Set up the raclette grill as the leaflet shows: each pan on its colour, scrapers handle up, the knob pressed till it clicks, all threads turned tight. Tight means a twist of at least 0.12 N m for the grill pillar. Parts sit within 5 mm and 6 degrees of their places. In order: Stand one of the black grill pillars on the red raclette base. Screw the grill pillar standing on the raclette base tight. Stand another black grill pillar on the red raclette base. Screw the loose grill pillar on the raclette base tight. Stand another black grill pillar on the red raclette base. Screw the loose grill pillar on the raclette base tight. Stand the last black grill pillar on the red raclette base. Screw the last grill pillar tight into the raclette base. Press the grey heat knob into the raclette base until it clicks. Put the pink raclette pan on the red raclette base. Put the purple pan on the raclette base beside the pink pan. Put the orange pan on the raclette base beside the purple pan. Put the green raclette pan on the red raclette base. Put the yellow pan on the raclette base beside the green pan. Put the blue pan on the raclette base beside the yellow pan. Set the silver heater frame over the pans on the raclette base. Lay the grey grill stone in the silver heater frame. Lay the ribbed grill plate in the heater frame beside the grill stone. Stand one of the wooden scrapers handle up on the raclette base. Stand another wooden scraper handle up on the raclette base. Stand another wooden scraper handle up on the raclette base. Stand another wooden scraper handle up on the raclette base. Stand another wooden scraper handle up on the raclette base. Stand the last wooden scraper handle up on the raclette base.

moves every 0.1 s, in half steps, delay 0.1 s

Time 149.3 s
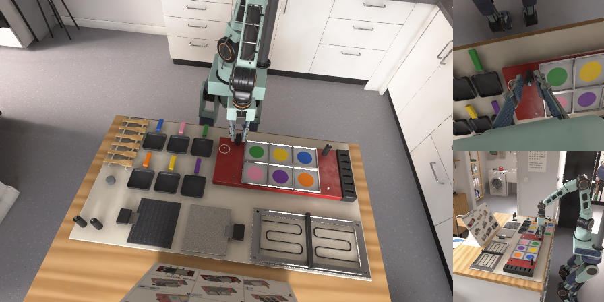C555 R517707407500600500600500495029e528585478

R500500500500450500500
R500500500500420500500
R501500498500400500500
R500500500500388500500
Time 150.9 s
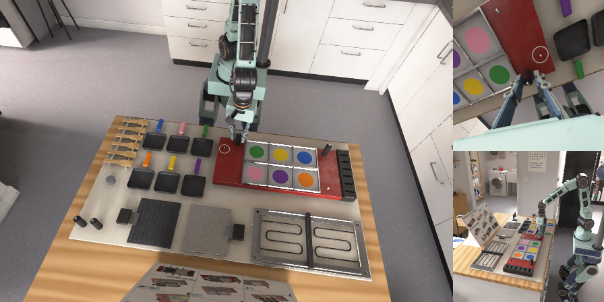C555 R517706407500600500402500518029e520584478

R500500500500384500500
R500500500500384500500
R500500500500384500500
R500500500500382500500
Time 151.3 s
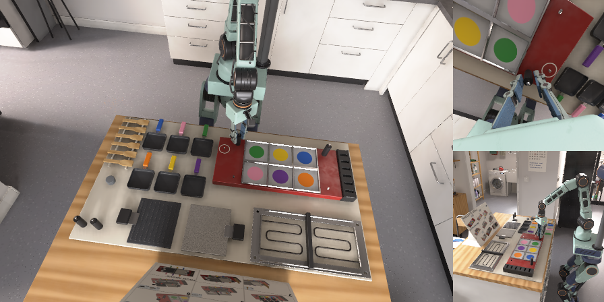C555 R518706407500600500423500436028e518584478

R500500500500384500500e502500501
R500500500500384500500
R502500501500384500500
R498500499500384500500
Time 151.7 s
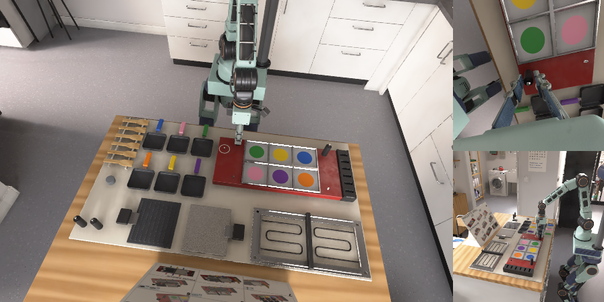C555 R518706407500600500502500400028e518584478

R500500500500382500500
R500500500500382500500
R500500500500384500500
R500500500500400500500
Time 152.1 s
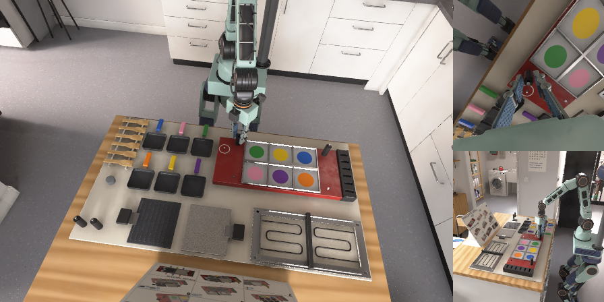C555 R518706407499600500579501439028e516584477

R500500500501438498500
R500500500501468498500
R500500500500480500500
R500500500500484500500e483500500
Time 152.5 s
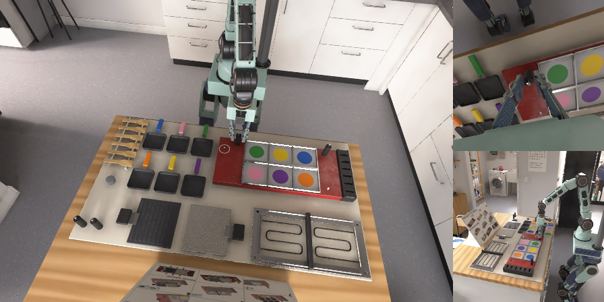C555 R517706407500600501599500487029e515584477

R499502502500484500500e466502499
R497502501500484500500e460502499
R500500500500482500500e461502497
R502498501500482500500e459504496
